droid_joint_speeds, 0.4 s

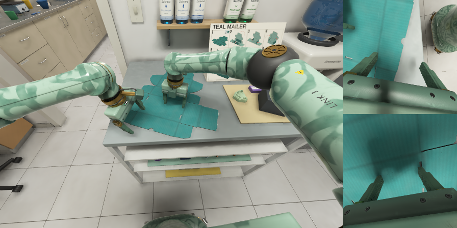R joints 107 9 -115 59 130 -84 97, 626 -87 15, 1 0 -100, -44 -90 0, 83. L joints 94 37 -84 108 111 -91 -20, 505 84 73, 7 -28 -96, -88 43 -19, 100. Torso joints 226. Base. Head -8 50. Camera 192 -11 455, 64 -9 -77, -14 -99 0

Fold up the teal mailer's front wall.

[0.18, 0.25, -0.12, 0.75, -0.18, 0.22, 0.37, 0.25, -0.09, 0.09, -0.01, 0.30, -0.28, 0.12, 0.17, 0.09, -0.001, 0.000, 0.000, 0.000, 0.00, 0.00]
